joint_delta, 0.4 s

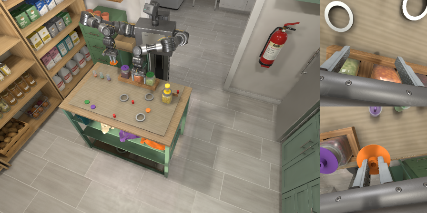R joints 138 50 -119 139 -75 27 0, 368 -321 177, 0 -1 -100, -9 -100 1, 20. L joints 116 -5 -107 90 -70 18 0, 514 -35 131, 14 -1 -99, -10 -99 0, 98. Torso joints 685. Base. Camera 1609 431 1341, -58 -15 -80, -24 97 -1

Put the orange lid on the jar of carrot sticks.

R503343565436568567602496 L436556456430491510551500 B500500500
